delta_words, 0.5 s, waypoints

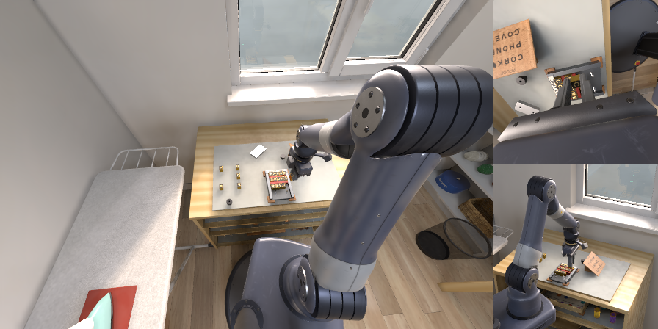R 197 612 378, 1 100 0, 15 0 -99, 19. Base. Head 15 55. Camera 724, 0 82 57, 100 0 0

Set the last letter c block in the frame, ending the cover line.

R left 10 down 28 near 12 cw 1 close 9 B500500500
